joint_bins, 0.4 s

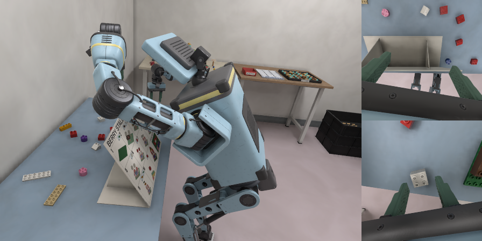R joints 114 68 -76 110 -91 96 -86, 479 -371 54, 1 0 -100, 80 61 1, 49. L joints 154 35 -80 91 118 -115 66, 464 180 333, 0 0 -100, 2 -100 0, 110. Torso joints 312. Base. Camera -11 975 681, 19 -86 -47, -96 -27 9

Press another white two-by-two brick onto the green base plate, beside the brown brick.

126 129 127 128 128 126 125 114 128 128 128 128 128 128 128 255 128 128 128 128
